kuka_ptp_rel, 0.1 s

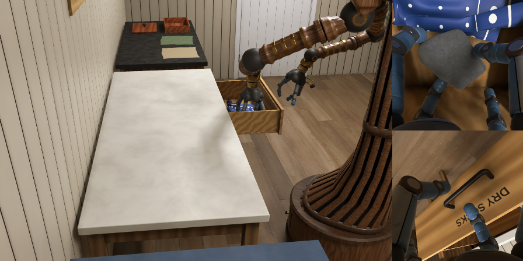R joints 95 59 -133 125 32 -52 15, 482 -259 730, 39 27 -88, 72 51 47, 40, tips 0 -30 179, 143 0 160, 0 30 179, -146 0 158. L joints 21 64 -112 85 63 -68 155, 600 -12 676, 1 0 -100, -17 -99 0, 69, tips 0 48 179, 78 0 185, 0 -41 179, -95 0 185. Torso joints 366. Base. Camera -151 1955 1689, 43 -77 -47, -87 -49 0

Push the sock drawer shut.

R: PTP_REL {A1 0.01, A2 -0.03, A3 -0.04, A4 -0.03, A5 -0.05, A6 0.02, A7 0.00}
R: GRIP(40.2)
L: PTP_REL {A1 0.47, A2 0.92, A3 0.34, A4 1.61, A5 0.45, A6 -0.89, A7 0.57}
L: GRIP(76.1)
L: SET_thumb({thumb_x 0.0, thumb_y 2.0, thumb_z 0.1})
L: SET_middle({middle_x 0.0, middle_y -1.1, middle_z -0.4})
